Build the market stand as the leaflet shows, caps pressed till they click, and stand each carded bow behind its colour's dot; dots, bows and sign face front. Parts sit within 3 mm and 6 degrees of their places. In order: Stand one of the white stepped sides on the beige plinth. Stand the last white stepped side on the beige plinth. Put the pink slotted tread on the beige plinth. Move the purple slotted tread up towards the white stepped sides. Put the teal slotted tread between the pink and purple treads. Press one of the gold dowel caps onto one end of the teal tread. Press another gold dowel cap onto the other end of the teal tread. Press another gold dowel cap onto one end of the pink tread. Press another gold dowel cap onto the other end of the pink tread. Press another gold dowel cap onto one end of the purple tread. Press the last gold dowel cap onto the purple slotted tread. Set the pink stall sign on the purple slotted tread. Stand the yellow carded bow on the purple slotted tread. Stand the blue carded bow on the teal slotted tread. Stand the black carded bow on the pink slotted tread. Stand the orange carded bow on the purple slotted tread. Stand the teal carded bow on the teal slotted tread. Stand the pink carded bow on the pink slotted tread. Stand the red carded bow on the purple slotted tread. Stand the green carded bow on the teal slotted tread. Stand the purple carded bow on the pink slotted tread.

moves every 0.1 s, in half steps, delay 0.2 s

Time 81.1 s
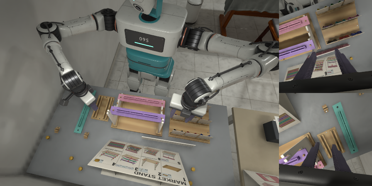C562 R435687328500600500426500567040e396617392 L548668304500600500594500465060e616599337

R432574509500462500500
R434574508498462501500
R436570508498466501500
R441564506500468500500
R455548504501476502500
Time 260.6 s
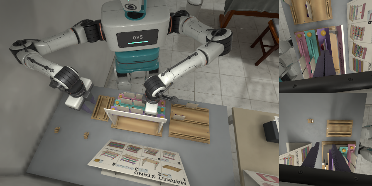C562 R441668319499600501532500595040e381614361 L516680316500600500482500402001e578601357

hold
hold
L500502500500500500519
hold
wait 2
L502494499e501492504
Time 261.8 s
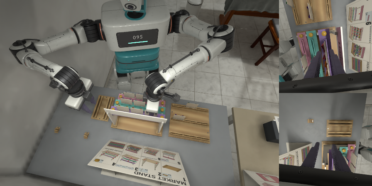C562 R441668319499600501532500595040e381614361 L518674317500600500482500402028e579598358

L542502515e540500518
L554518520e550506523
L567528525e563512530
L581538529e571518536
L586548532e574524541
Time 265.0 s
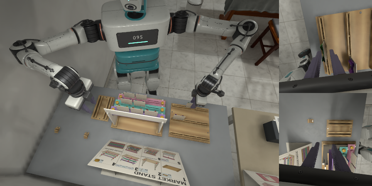C562 R441668319499600501532500595040e381614361 L585716341500600500482500402028e628622396

hold
L500496500
L500476500
L498456499
L483450499
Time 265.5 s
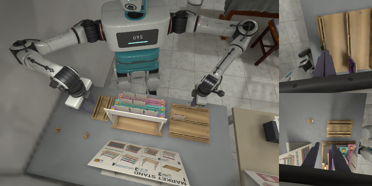C562 R441668319499600501532500595040e381614361 L585715341501600500482500402001e628622397

L463452496
L439452490e479468462
L420450488e468462447
L411450488e460464441
L409450488e454464440
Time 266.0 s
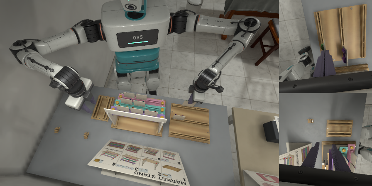C562 R441668319499600501532500595040e381614361 L575701340501600500482500402001e626617394

L409448486
L406448485
L407448487
L409448486e434464452
L409448486e432462457
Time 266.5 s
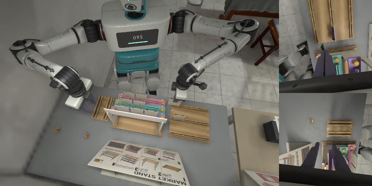C562 R441668319499600501532500595040e381614361 L549687336501600500482500402001e613607377

L409452486e431468461
L418464488e434478467
L430482489e442488473
L452518493
L472548496
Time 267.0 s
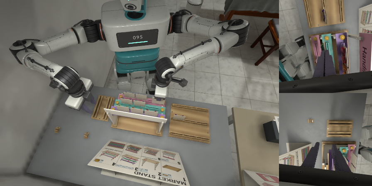C562 R441668319499600501532500595040e381614361 L525675333501600500482500402001e593598365

L487554498
L496544499
L500524500498502501500
hold
L500500500500500500500
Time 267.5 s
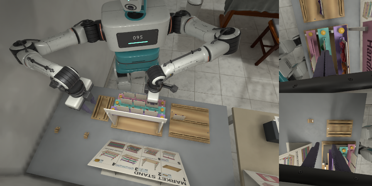C562 R441668319499600501532500595040e381614361 L519686332501600500482500402001e587602360

hold
hold
L502504501
L504506501501500502500
L502510499
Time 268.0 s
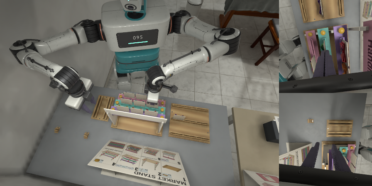C562 R441668319499600501532500595040e381614361 L519686332501600500482500402001e587603359

L500510500
L500510500
L500510500
L500512500e498498499
L500512500
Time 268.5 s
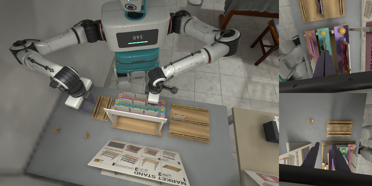C562 R441668319499600501532500595040e381614361 L519689332500600500482500402001e588604359

L500510500
L500512500
L500510500
hold
L500502500
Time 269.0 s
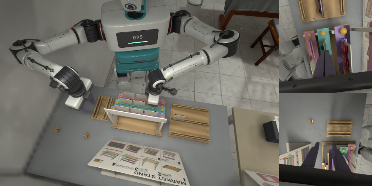C562 R441668319499600501532500595040e381614361 L519692332500600500482500402001e587605359

hold
hold
L500500500500500500519
hold
hold
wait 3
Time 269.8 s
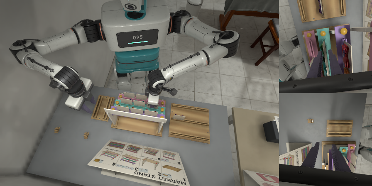C562 R441668319499600501532500595040e381614361 L519692332500600500482500402020e587605358

L500496500
L502478499
L510462497500500500508
L529462494
L549474488
L567494485e545500527
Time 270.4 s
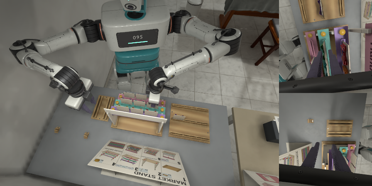C562 R441668319499600501532500595040e381614361 L521687331500600500481500402020e588604360

L572510484e547508526
L560518485e537514519
L545524489e527514513
L539528491
L543534490
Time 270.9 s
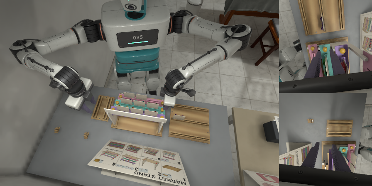C562 R441668319499600501532500595040e381614361 L538687328500600500482500402028e600605366

L554544487
L566554483
L568556483
L562552484e526522518
L545540489
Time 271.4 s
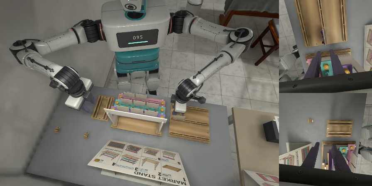C562 R441668319499600501532500595040e381614361 L553699324500600500482500402028e608612370

L529526494
L515512496
hold
hold
L498502501
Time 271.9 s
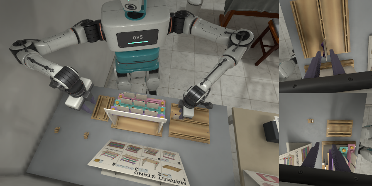C562 R441668319499600501532500595040e381614361 L562707322500600500481500402028e612616373

L498518499
L498536499500498500500
L498542499
L500536500
L500520500
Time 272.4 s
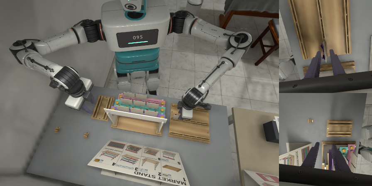C562 R441668319499600501532500595040e381614361 L562713322500600500482500402028e611618372

hold
hold
L500498500500500500472
hold
hold
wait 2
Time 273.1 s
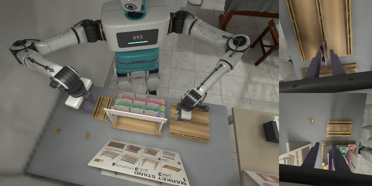C562 R441668319499600501532500595040e381614361 L562716322500600500482500402028e611621371

hold
L500496500
L500478500
L498456501e502472508
L493432504
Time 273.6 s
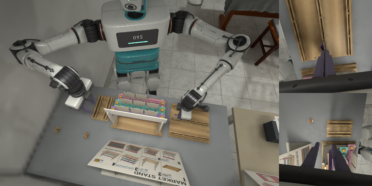C562 R441668319499600501532500595040e381614361 L562716322500600500482500402001e611621371

L486416510
L471414521
L456418529
L446426536e483458499
L439434540e476456494
